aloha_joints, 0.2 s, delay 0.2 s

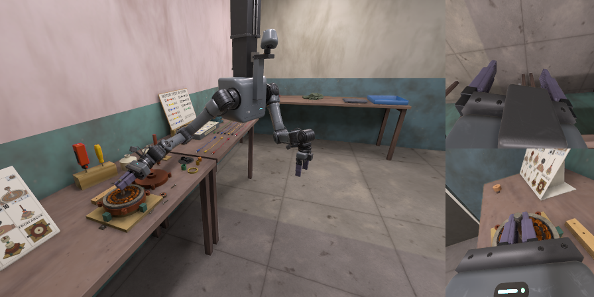R joints -46 19 72 104 -5 -38 -126, 61 -881 923, 17 -93 -32, -98 -18 0, 14. L joints 24 -10 -41 89 21 -115 26, 462 -44 796, 0 0 -100, 7 -100 0, 94. Torso joints 337. Base. Camera 884 -1095 1374, -66 65 -38, 71 70 -3
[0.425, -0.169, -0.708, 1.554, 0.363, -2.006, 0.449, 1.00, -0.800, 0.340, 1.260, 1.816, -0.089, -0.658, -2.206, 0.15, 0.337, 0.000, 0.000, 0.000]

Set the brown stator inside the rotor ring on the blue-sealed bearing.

[0.424, -0.169, -0.708, 1.553, 0.363, -2.005, 0.449, 1.00, -0.800, 0.343, 1.261, 1.811, -0.102, -0.663, -2.199, 0.32, 0.337, 0.000, 0.000, 0.000]
